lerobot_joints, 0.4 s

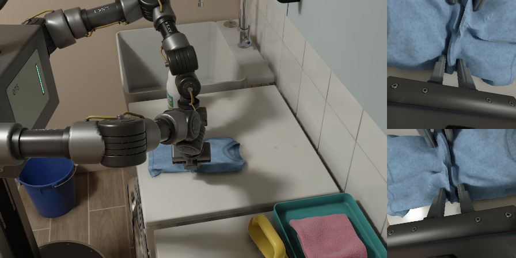R joints 96 4 -118 79 -37 19 -104, 556 61 19, -6 47 -88, 99 13 0, 25. L joints 104 24 -124 99 -50 10 82, 542 164 17, 2 -17 -98, -99 -13 0, 24. Torso joints 704. Base. Camera 686 -1033 995, -9 79 -61, 100 9 -3
{"right_j1.pos": 95.7, "right_j2.pos": 4.0, "right_j3.pos": -117.5, "right_j4.pos": 78.8, "right_j5.pos": -36.5, "right_j6.pos": 19.4, "right_j7.pos": -104.0, "right_grip.pos": 23, "left_j1.pos": 103.8, "left_j2.pos": 23.8, "left_j3.pos": -124.2, "left_j4.pos": 98.7, "left_j5.pos": -49.9, "left_j6.pos": 9.8, "left_j7.pos": 82.3, "left_grip.pos": 22, "t1.pos": 703.6, "forward.pos": 0.0, "left.pos": 0.0, "turn_left.pos": 0.0}

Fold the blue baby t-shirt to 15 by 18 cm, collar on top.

{"right_j1.pos": 95.1, "right_j2.pos": 3.8, "right_j3.pos": -117.7, "right_j4.pos": 78.0, "right_j5.pos": -36.4, "right_j6.pos": 19.9, "right_j7.pos": -104.4, "right_grip.pos": 14, "left_j1.pos": 103.5, "left_j2.pos": 23.4, "left_j3.pos": -124.3, "left_j4.pos": 98.5, "left_j5.pos": -50.1, "left_j6.pos": 9.4, "left_j7.pos": 82.9, "left_grip.pos": 12, "t1.pos": 703.0, "forward.pos": 0.0, "left.pos": 0.0, "turn_left.pos": 0.0}
